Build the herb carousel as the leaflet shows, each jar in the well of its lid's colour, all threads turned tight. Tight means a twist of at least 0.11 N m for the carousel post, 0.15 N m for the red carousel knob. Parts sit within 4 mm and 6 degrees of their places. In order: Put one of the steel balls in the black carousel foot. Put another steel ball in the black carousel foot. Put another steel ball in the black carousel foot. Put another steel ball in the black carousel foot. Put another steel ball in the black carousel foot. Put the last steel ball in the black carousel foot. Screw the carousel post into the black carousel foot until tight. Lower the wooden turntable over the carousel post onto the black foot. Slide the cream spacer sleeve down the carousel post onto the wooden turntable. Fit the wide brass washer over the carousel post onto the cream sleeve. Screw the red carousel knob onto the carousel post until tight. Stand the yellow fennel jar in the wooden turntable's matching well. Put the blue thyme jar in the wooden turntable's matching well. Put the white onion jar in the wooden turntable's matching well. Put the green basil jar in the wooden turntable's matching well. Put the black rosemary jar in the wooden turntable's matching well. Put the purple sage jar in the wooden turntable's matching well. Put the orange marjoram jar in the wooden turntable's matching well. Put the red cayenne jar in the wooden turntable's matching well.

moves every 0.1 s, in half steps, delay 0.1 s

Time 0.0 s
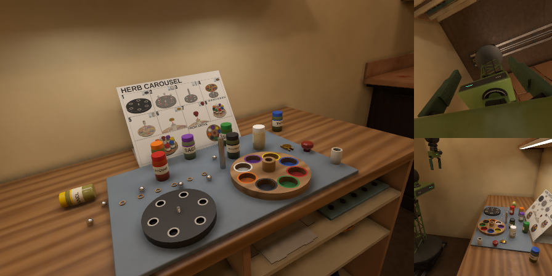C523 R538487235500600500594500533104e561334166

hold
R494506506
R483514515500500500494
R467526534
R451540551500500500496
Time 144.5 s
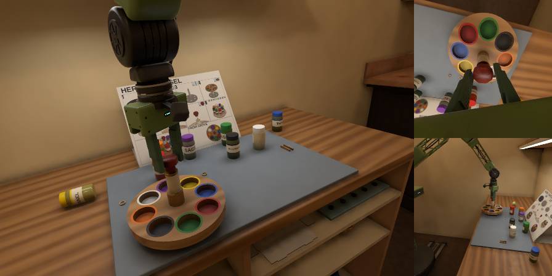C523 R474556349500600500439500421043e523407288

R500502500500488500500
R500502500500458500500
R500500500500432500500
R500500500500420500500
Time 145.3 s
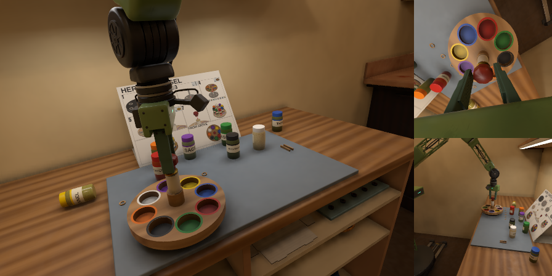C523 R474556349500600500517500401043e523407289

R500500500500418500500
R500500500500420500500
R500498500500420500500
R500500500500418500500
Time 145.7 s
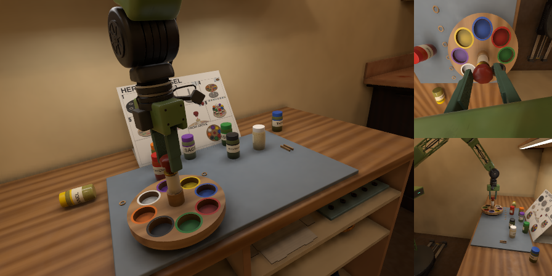C523 R474556349500600500570500429043e523407288

R500500500500418500500
R500500500499418498500
R500500500499418498500
R500500500500418500500
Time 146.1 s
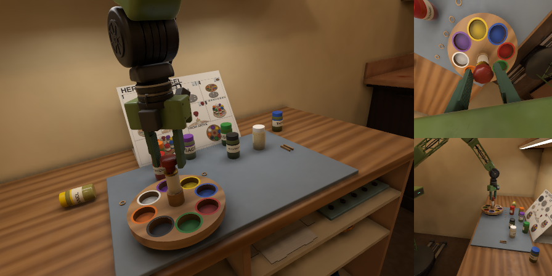C523 R474556349501600500598499483043e523407288

R500500500500420500500
R500500500500420500500
R500500500500418500500
R500500500500418500500
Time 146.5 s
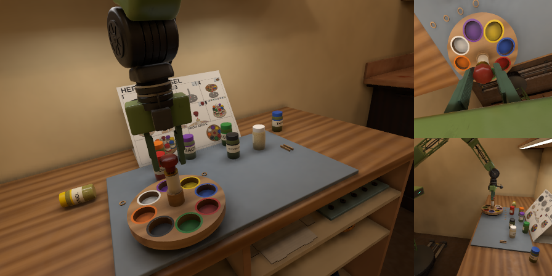C523 R474556349500600500591500542043e523407288

R500500500500418500500
R500500500500418500500
R500500500500418500500
R500500500500418500500
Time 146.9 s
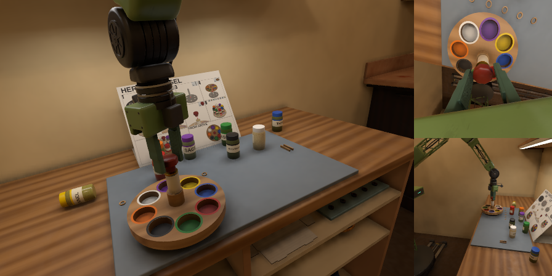C523 R474556349500600501549500587043e523407288

R500500500500420500500
R500500500500420500500
R500500500500418500500
R500500500500418500500
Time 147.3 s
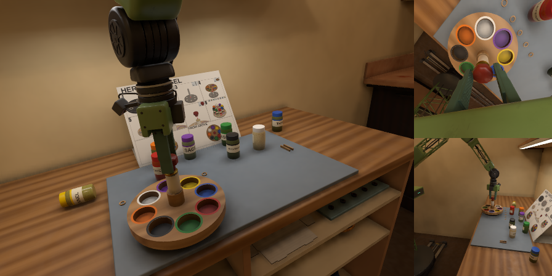C523 R474556349500600500490500600043e523406288

R500500500500418500500
R500498500500418500500
R500500500500418500500
R500500500500420500500
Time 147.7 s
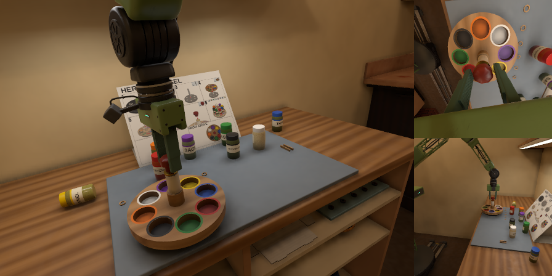C523 R474556349500600500434500576043e523406289

R500500500500420500500
R500500500500418500500
R500500500500418500500
R500500500500418500500
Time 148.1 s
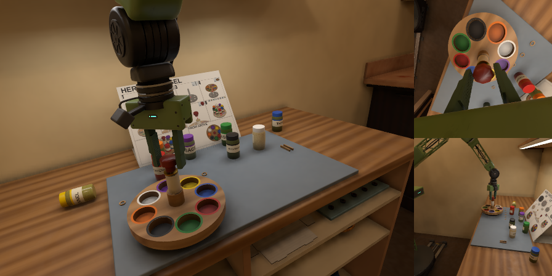C523 R474556349500600500403500524043e523407289

R500500500500418500500
R500500500500418500500
R499500498500434500500
R499500498500466500500
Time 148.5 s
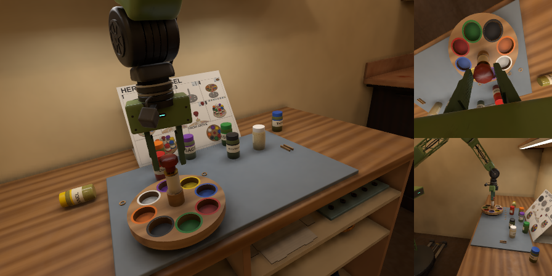C523 R474556349500600500406500465043e523407289

R500500500500492500460
R501500502500500500460
R500500500500500500460
R500500500500500500490
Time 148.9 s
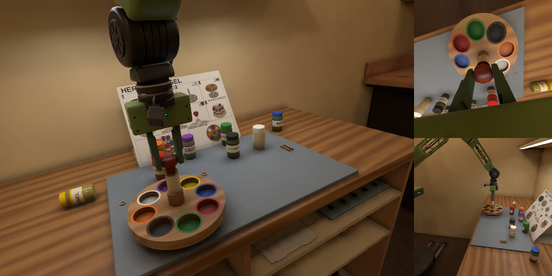C523 R474556349500600500410500457035e523407289

R500500500500500500490
R500500500500500500490
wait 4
R500500500500534500500
R500500500501568502500
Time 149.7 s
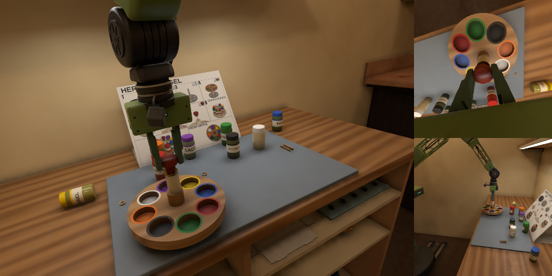C523 R474556349500600500410500457034e523407289

R500500500501582502500
R500500500500582500500
R500500500500582500500
R500500500500582500500
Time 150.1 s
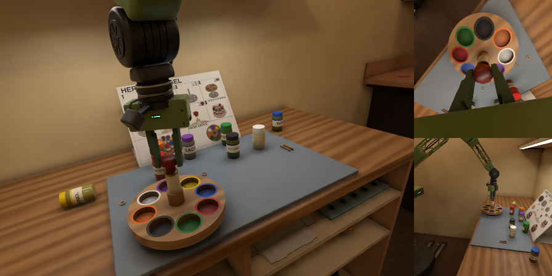C523 R474556349500600500402500518034e523407288

R500500500500582500500
R500500500500582500500
R500500500500582500500
R500500500500582500500
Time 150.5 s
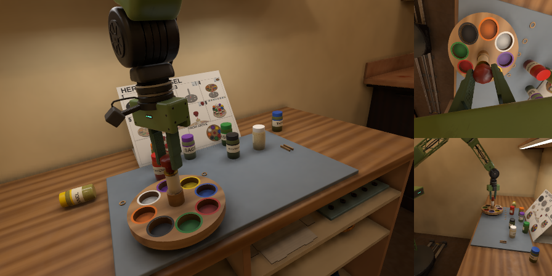C523 R474556349500600500425500567034e523407288

R500500500500580500500
R500500500500580500500
R500500500500582500500
R500500500500582500500
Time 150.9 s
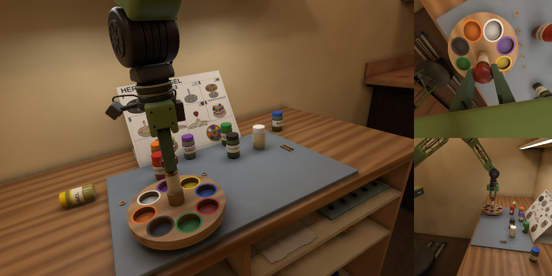C523 R474556349500600500477500597034e523407289

R500500500500582500500
R500500500500582500500
R500500500500582500500
R500500500500582500500
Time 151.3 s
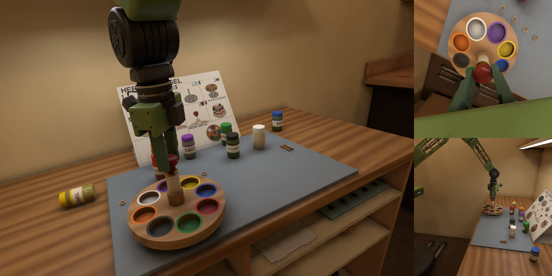C523 R474556349500600500538500593034e523407288

R500500500500582500500
R500500500500582500500
R502500499500582500500
R502500499500582500500
